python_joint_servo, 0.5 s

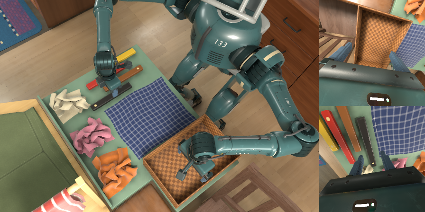R joints 103 29 -101 89 -78 86 -122, 499 -120 99, -1 0 -100, 1 100 0, 49. L joints 128 56 -114 93 111 -97 34, 460 328 205, 0 0 -100, 0 -100 0, 110. Torso joints 247. Base. Camera 734 437 1212, -28 -31 -91, -79 61 4
right.servo_j([1.805, 0.510, -1.761, 1.545, -1.361, 1.507, -2.129])
right.gripper.move(0.049)
left.servo_j([2.232, 0.984, -1.997, 1.626, 1.929, -1.692, 0.588])
left.gripper.move(0.110)
torso.move(0.247)
base.move(0.000, 0.000, 0.000)

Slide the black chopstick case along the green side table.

right.servo_j([1.679, 0.495, -1.805, 1.441, -1.454, 1.401, -2.212])
right.gripper.move(0.040)
